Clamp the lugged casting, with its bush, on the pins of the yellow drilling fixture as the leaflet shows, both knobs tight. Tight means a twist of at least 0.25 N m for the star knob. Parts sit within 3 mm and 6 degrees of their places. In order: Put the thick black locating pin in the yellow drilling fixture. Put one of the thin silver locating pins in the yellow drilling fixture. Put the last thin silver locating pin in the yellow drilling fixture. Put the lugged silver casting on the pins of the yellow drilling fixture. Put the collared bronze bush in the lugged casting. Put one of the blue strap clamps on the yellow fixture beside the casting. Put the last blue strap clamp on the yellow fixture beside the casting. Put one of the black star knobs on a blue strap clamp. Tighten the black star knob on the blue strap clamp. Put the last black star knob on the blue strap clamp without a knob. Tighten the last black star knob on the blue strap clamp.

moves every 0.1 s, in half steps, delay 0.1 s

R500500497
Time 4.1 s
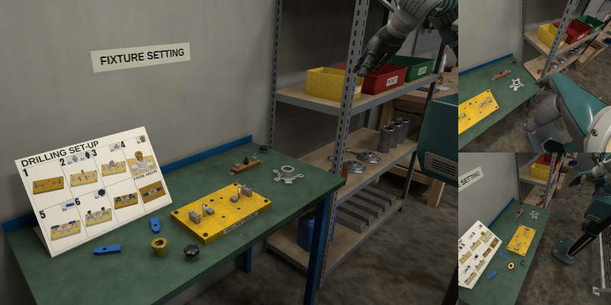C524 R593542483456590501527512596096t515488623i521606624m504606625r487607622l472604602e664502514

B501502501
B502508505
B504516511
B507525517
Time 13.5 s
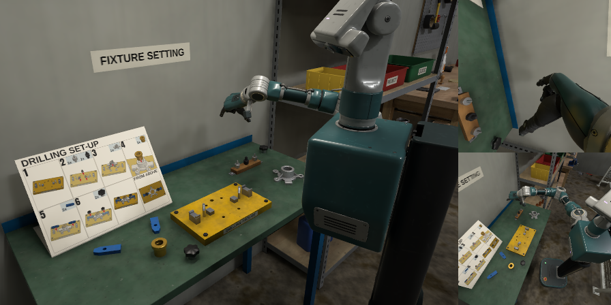C524 R510607573514579560406492532072t515488623i515605624m506543575r490540567l479539560e605579521

R549504516491524492500
R539504509494520495500
R528502504495514496500
R517500503498508497500
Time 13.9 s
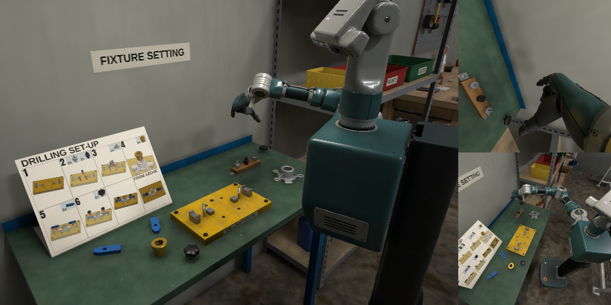C524 R520608576527582551412499548072t515488623i515605624m506543575r490540567l479539560e607578520

R507498500
hold
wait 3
R502496496
R504496495
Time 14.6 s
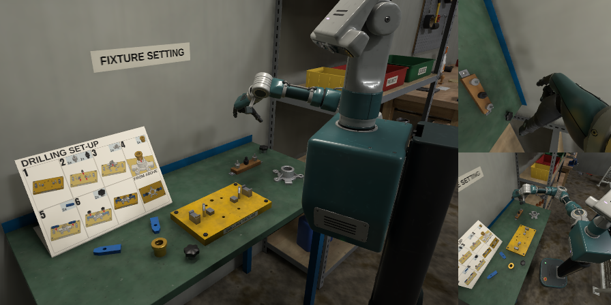C524 R522608577529582550413500550072t515488623i515605624m506543575r490540567l479539560e607578520

hold
hold
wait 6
R499506496e500502500
R499520496e500514500
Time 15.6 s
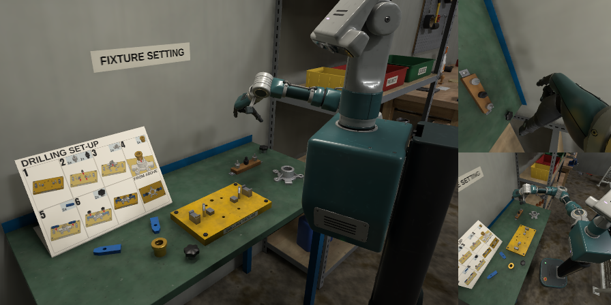C524 R522608577529582550413500550072t515488623i515605624m506543575r490540567l479539560e608578520

R500536497e501526502
R502548499e500542500
R502546499e500548500
R501544494e500548500
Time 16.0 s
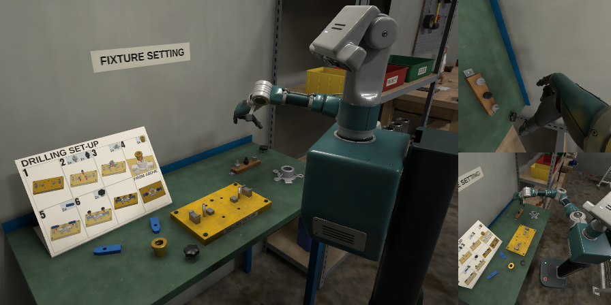C524 R522617577529582550414500550072t515488623i515605624m506543575r490540567l479539560e608583520

R501542494e500546500
R500544497e500546500
R500544497e500546500
R500544497e500546500
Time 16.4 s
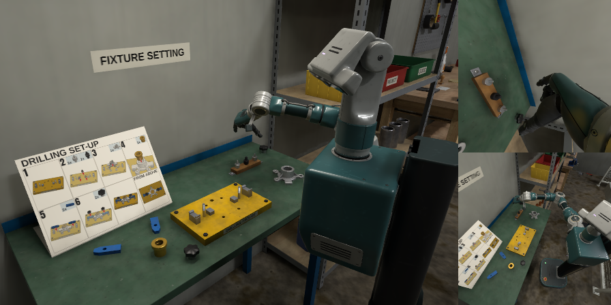C524 R522626577529582550413500550072t515488623i515605624m506543575r490540567l479539560e608593520

R500542497e500546500
R500538497e500544500
R500530497e498542501
R500516497e500528500
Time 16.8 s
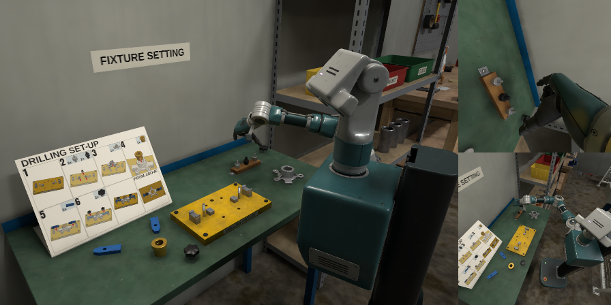C524 R522635577529582550413500550072t515488623i515605624m506543575r490540567l479539560e608602520

hold
hold
hold
hold
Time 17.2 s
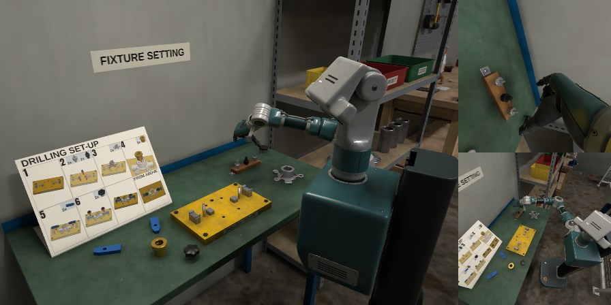C524 R522637577529582550413500550072t515488623i515605624m506543575r490540567l479539560e608606520

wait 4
R500502497t500502501i500492502
R500506497500502500500t500507502i500487502
R500510497t500512501i500484501
R500510497t500513501i500488500
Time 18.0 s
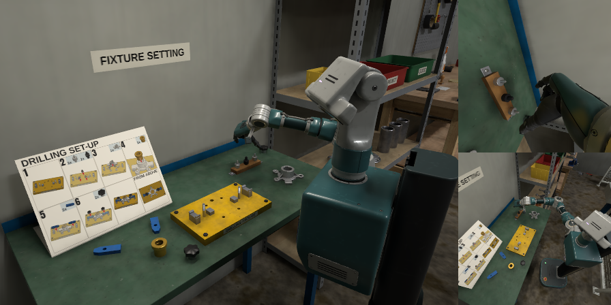C524 R522638577529582549414500551062t515492624i515595626m506543575r490540567l479539560e608606520

R502512496t500509500i500489500
R502512496t500507500i500488500
R500510497t500507500i500488500
R499510496t500508500i500495500
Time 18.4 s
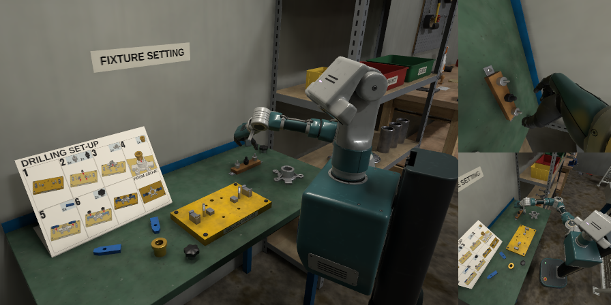C524 R522640577529582549414500551042t515505625i515580626m506543575r490540567l479539560e608606520

R499512496t500509500i500496500
R500512497t500509500
R502510499t500509500
R500510497t501506499i501490498m500500499r500500499
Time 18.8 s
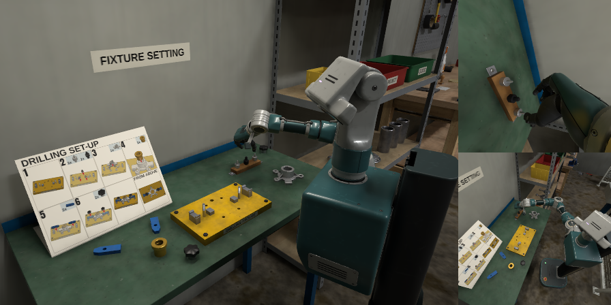C524 R522643577529582549414500551029t515515625i515574626m506543574r490540567l479539560e608607520

R500510497t500500499i500499500m500501500
R500510497t500501499
R500510497t500501500i499505501m500500501
R500508497
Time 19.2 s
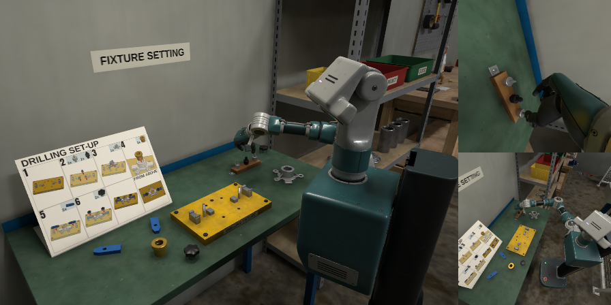C524 R522646577529582549414500551025t515519624i515573625m506544574r491540566l479539560e608607520

R500504497
hold
hold
R499506496501500502500
R498516494
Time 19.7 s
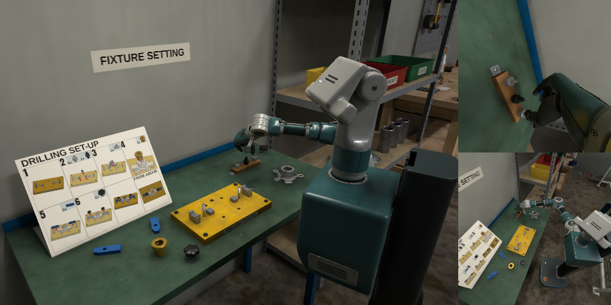C524 R522647577529582549414500551023t515520624i515574626m506543575r491540566l479539560e608607520

R498526494
R498532494
R499536496
R500534497t500502500i500497500
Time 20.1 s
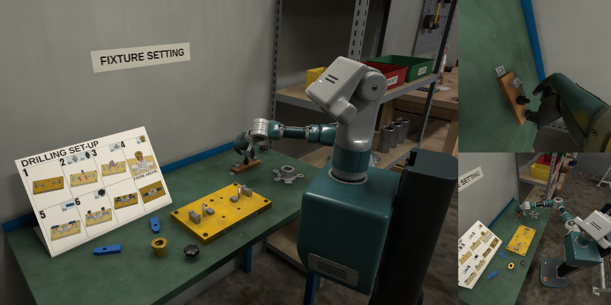C524 R521652576529582550414500551023t515520624i515574626m506543575r491540566l479539560e608609520

R500528497t500504499i500495499m500500499
R500520497t500502500i500498500
Rt500504500i500495499
R500502497t500508499i501491498m500500497r500501498l500501498
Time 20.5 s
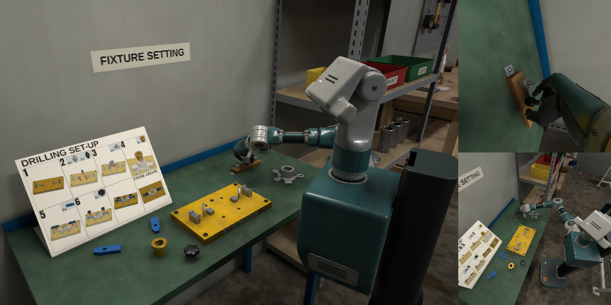C524 R521658576529582550414499551019t515523624i515570625m506543574r491540566l479539560e608610520

Rt500499500i500501500m500500501r499500500l500501500
Rt499502501i499498501m500500501
Rt499501501i499504501l500500501
Rr500500501
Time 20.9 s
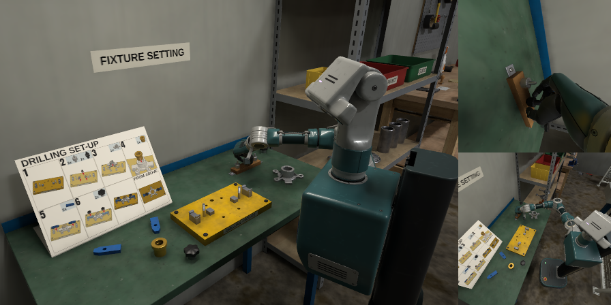C524 R521658576529582550414499551016t515525624i515569625m506543574r490540565l478540559e608610520

Rt500506500
Rt500505500
Rt500505500
Rt500505500
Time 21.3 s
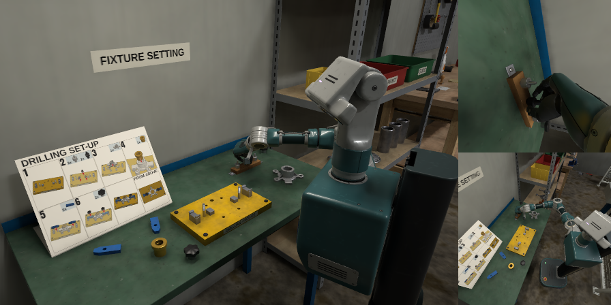C524 R521659576529582550414500551011t515531625i515569625m506543574r490540566l478539559e608610520

Rt500503499i500497500
Rt501507497i501492498m500500498r500501498l501500499
Rt502513495i502486496m500500497r500500497l501500497
Rt502516494i502484495m500500497
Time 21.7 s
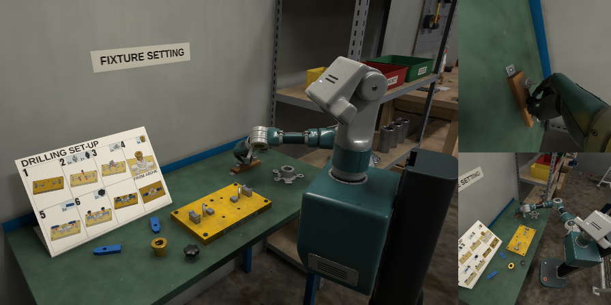C524 R521658576529582550414500551008t515533624i515568625m506543574r490540566l478539559e608610520

Ri502486496m500500497r500500497
Rm500500497r500500497l501500498
Rt501515495m500500497l501501498
R500494497m500500497r500500497l500501498
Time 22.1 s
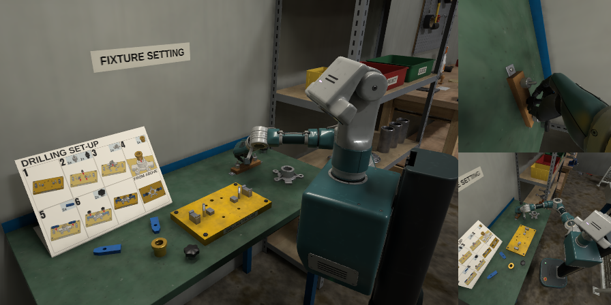C524 R521659576529582550414500551006t515534624i515567625m506543570r490540562l479539556e608610520

R500486497m500500497l500500498
R500476497m500500497r500501497l500500498
R500468497
R500466497i502486496m500501497r500501498l500501498
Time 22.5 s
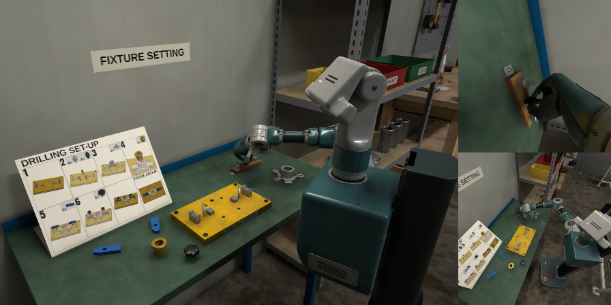C524 R521656576529582550414500551006t515534624i516567625m506544566r490540559l479540553e608610520

R500472497
R500482497
Rm500501499r500501499l500501499
R500496497
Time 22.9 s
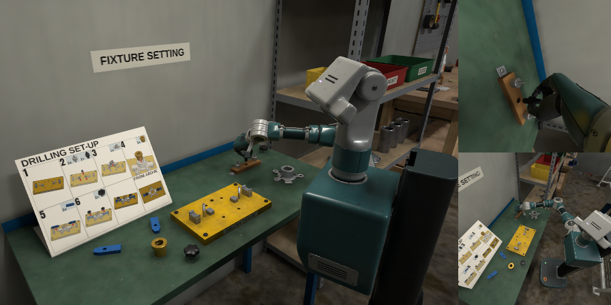C524 R521651576529582550414500551007t515534624i516567625m506545563r490541557l478541552e608609520

hold
Rr499501499
R500492497
R501484494
R497474485501494502500
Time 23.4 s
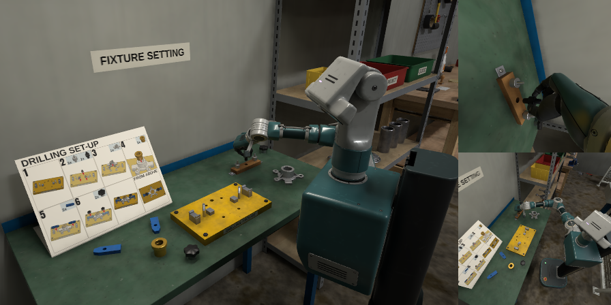C524 R521650576529582550414500551007t515534624i516567625m506545562r490542556l478542551e608609520

R489462468501486502500
R480458445501476502500
R469462421501466502500
R462470404501458502500
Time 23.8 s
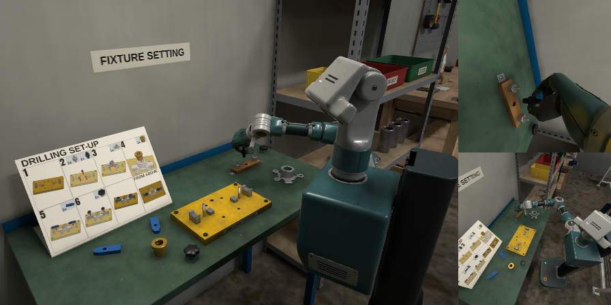C524 R518643568521582553408498539007t515534624i516567625m506545562r490542556l478542551e610607519

R459476394501452504500
R455484389501450504500
R457492388501448504500
R455496389500448503500
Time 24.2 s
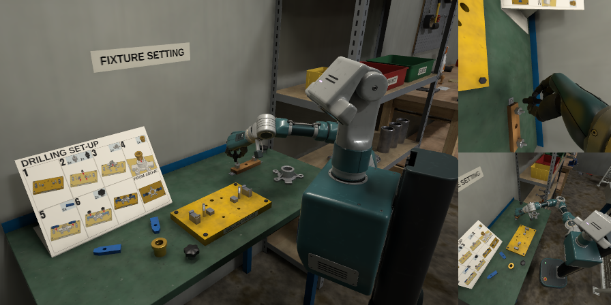C524 R508639547500581558400496506007t515534624i516567625m506545562r490542556l478542551e613606518

R455498389500448503500e495494504
R453500388498448504500e486498505
R455504389498448504500
R458514392498450504500
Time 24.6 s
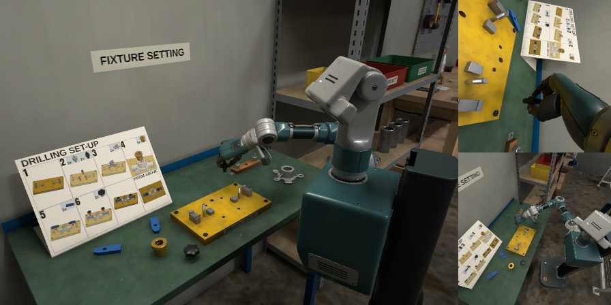C524 R497639524477581553405494469007t515534624i516567625m506545562r490542556l478542551e611605519

R458520399498452504500
R464530417498460504500
R475540439498472501500
R487538462498484501500
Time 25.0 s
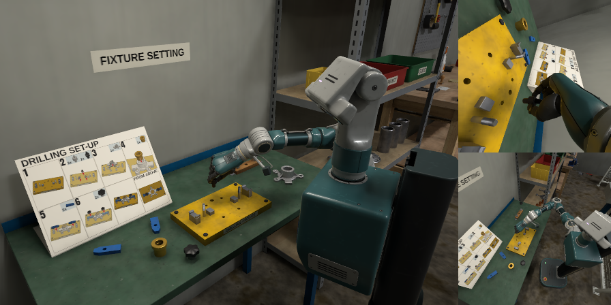C524 R489644505460581543420491441007t515534624i516567625m506545562r490542556l478542551e605609521

R493530480500492500500
R498518494
R500508497
hold
